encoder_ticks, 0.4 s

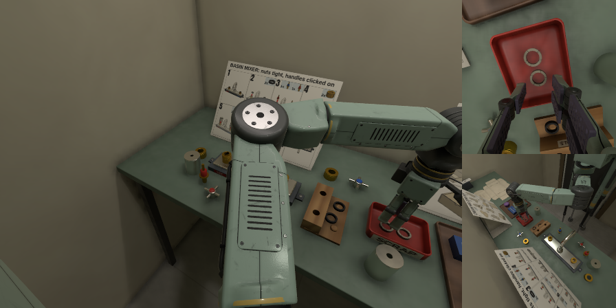R joints -35 107 89 99 73 89 41, 717 -138 62, 0 0 -100, -97 25 0, 39. Torso joints 583. Base. Head 31 40. Camera 229 44 523, 66 40 -64, 52 -86 0
1647,3265,3059,3175,2880,3056,2511,39,583,0,0,2048,2402,2498

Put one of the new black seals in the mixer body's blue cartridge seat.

1549,3276,3042,3201,2867,3062,2491,38,583,0,0,2048,2402,2498
